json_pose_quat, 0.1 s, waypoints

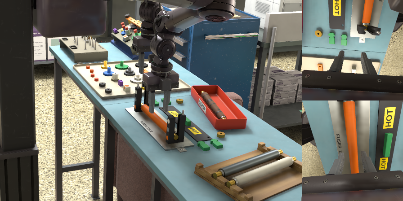R 355 -6 69, 0 0 -100, 100 0 0, 39. L 394 178 138, 0 0 -100, -100 0 0, 39. Base. Camera -332 -1357 706, 41 83 -37, 91 -41 6
{"right": {"position": [0.355, -0.006, 0.069], "rotation": [0.000, 0.706, 0.708, 0.000], "gripper": 0.039}, "left": {"position": [0.394, 0.178, 0.138], "rotation": [0.000, 0.706, -0.708, 0.000], "gripper": 0.039}, "base": [0.000, 0.000, 0.000]}

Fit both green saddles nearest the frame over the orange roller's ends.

{"right": {"position": [0.357, -0.010, 0.116], "rotation": [-0.001, 0.706, 0.708, 0.000]}, "left": {"position": [0.422, 0.186, 0.105]}}
